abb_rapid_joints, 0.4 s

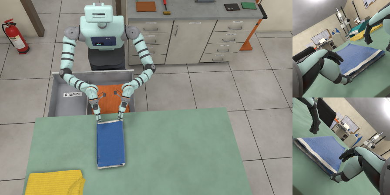R joints 73 27 -44 76 39 -73 73, 716 -43 886, 33 10 -94, 94 8 34, 50, tips 12 8 104, 18 70 105, 3 71 105. L joints 64 37 -39 85 43 -58 72, 708 92 886, 34 -34 -88, -93 1 -36, 49, tips 13 -8 105, 18 -70 105, 3 -70 105. Torso joints 172. Base. Camera 1347 145 2289, -48 10 -87, 9 99 6
T_ROB_R: MoveAbsJ [72.6,26.9,-43.8,76.4,39.0,-72.6,73.4], vmax, fine, tool0;
T_ROB_R: g_MoveTo 49.6;
T_ROB_R: Set_thumb [12.2,8.2,104.4];
T_ROB_R: Set_index [18.0,70.1,105.3];
T_ROB_R: Set_middle [3.2,70.7,104.9];
T_ROB_L: MoveAbsJ [64.2,36.9,-39.0,84.5,43.2,-58.4,72.2], vmax, fine, tool0;
T_ROB_L: g_MoveTo 49.2;
T_ROB_L: Set_thumb [13.0,-8.2,104.6];
T_ROB_L: Set_index [18.2,-69.9,105.3];
T_ROB_L: Set_middle [3.1,-70.1,105.4];
Set_torso [172.3];
Set_base [0.0,0.0,0.0];

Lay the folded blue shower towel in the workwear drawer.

T_ROB_R: MoveAbsJ [72.9,26.5,-44.1,75.0,38.2,-71.2,72.9], vmax, fine, tool0;
T_ROB_R: g_MoveTo 51.5;
T_ROB_R: Set_thumb [13.2,7.2,104.4];
T_ROB_R: Set_index [18.0,70.3,105.3];
T_ROB_R: Set_middle [3.2,71.7,104.9];
T_ROB_L: MoveAbsJ [64.6,36.4,-39.1,83.1,42.9,-57.5,71.6], vmax, fine, tool0;
T_ROB_L: g_MoveTo 51.2;
T_ROB_L: Set_thumb [13.2,-7.9,104.6];
T_ROB_L: Set_index [17.2,-70.9,105.3];
T_ROB_L: Set_middle [3.1,-70.3,105.5];
Set_base [0.1,0.0,0.0];
